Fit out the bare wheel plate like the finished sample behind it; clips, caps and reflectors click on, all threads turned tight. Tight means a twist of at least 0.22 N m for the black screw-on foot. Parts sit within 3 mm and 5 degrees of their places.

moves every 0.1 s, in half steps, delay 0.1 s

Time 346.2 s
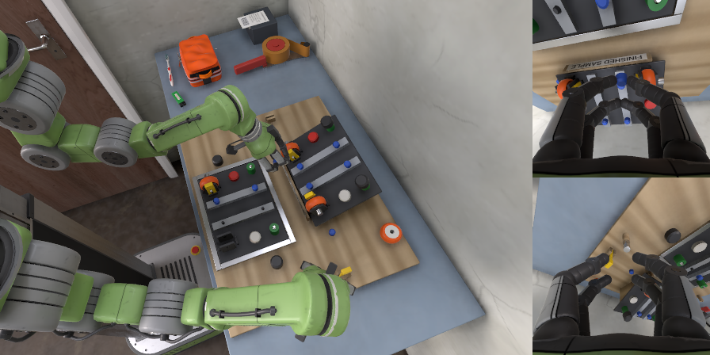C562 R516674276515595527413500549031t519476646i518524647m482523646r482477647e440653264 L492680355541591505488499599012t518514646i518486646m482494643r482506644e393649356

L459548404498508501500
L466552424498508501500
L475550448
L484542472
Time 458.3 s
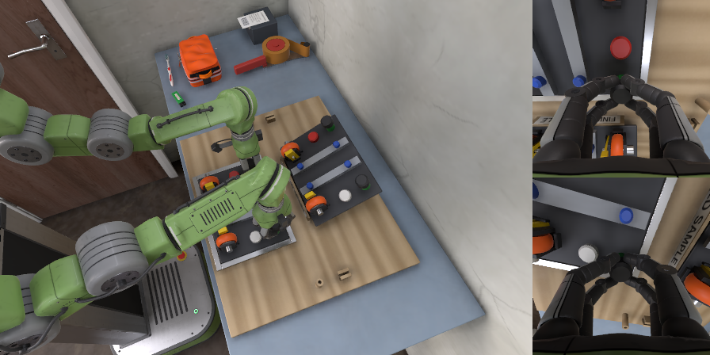C562 R489696319500600500589500546004t520491645i518511646m482511645r482488645e422625281 L472696369500600500483500599001t520506645i518489645m482489646r482513646e395640359

R497500500500622500500e505490503 L500500503501622502500e511538501
R497500500500622500500 L500500500501622502500
R497500500500622500500 L500500500500622500500
R497500500500622500500 L500500500500620500500
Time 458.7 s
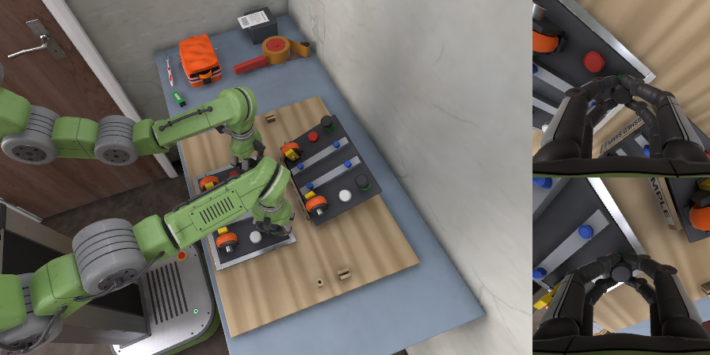C562 R489696319500600500593500463004t520491645i518511646m482511645r482488645e423623281 L472696369500600500563500578001t520506644i518489645m482489646r482512646e396647359

R497500500500622500500t499519490i500470483m500472485r500528485 L500500500500620500500t498484491i500527484m500530483r500471484
R497500500500622500500t499512494i500478489m500480490r500520490 L500502500500620500500t499491495i500519490m500521489r500479490
R497502500500614500500t499498499i500496497m500497498r500504498 L500502500500614500500t499504500i500503498m500504497r500495497
R497502500500576500500t499489501i500509500m500509501r500492501 L500502500500574500500t499514502i500491501m500491501r500507501
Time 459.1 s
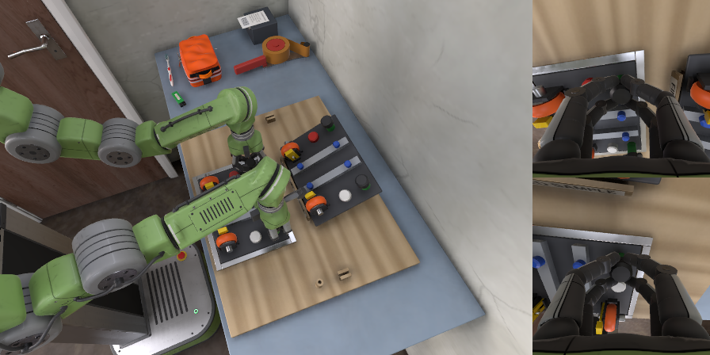C562 R489696319500600500534500406004t520491645i518511646m482511645r482488645e423623281 L472696369500600500600500505001t521506644i518489645m482489646r482513646e397649359

Rt499488501i500511500m500511501r500491501 L500502500500530500500t499515502i500489501m500490501r500509501
Rt498489502i500511502m500511502r500490502 Lt498514502i500489501m500490501r500510501
R500498500500500500500t499495501i500506501m500506501r500494501 Lt498505501r500506501
Rt499500500i500501500m500501500r500498500 Lt499500500i500499500m500498500r500501500
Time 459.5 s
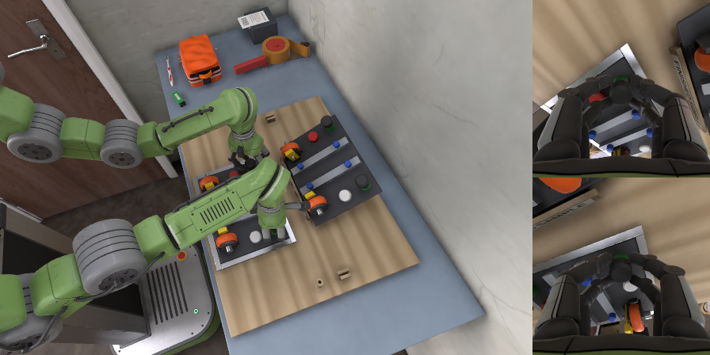C562 R489697319500600500501500400026t519479647i518521646m482521646r482480646e422623281 L472696369500600500596500472027t519522647i518479646m482479647r482521646e397650359

Ri500499500r500501500 Lm500501500
Rt500501500
Rm500499500 Lt500499500
hold
